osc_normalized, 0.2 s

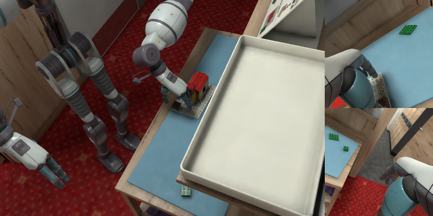R 428 -435 249, 1 1 -100, 100 1 1, 119, tips 21 -14 152, 30 130 154, 6 130 155. L 524 95 72, 2 0 -100, -97 -24 -2, 59, tips 21 -5 155, 21 -114 156, 9 -54 93. Base. Camera 1047 -470 1096, -44 40 -80, 78 62 -12

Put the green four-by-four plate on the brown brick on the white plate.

[0.000, 0.000, 0.000, 0.000, 0.000, 0.000, -1.00, 0.000, 0.000, 0.000, 0.000, 0.000, 0.000, 0.000, 0.000, 0.000, 0.000, 0.000, 0.000, 0.000, 0.000, 0.000, -0.42, -0.001, 0.037, -0.011, -0.001, -0.041, -0.012, 0.000, 0.000, 0.000, 0.000, 0.000, 0.000]
